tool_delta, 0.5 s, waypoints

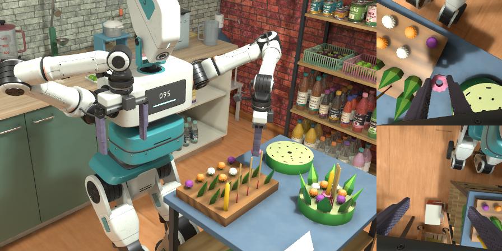R -170 646 1129, 0 100 0, 75 0 66, 128. L 270 809 1386, 0 100 0, 18 0 98, 33. Base. Camera 1752, 1 46 89, 100 -3 0

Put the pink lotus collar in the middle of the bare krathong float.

R500500500500500500500 L394590503499500569497 B500500500
